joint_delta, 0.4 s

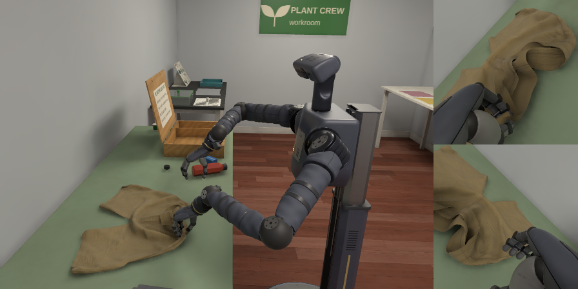R joints 84 42 -93 115 48 -72 73, 537 -110 945, 0 0 -100, 99 14 0, 59, tips 15 10 124, 21 84 125, 4 84 125, -12 84 121, -28 87 109. L joints 48 44 -67 104 35 -56 40, 554 141 824, 5 -3 -100, -92 38 -5, 0, tips 17 -42 121, 21 -58 125, 4 -57 125, -13 -53 122, -28 -55 109. Torso joints 693. Base. Camera 414 1288 1588, 2 -94 -33, -100 -3 2

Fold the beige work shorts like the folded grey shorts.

R500500500500500500500501t500501500i500499500m500500500r500500500l500499500 L523564506546553498485499t501483493i499516494m500505498r501502500l500502500
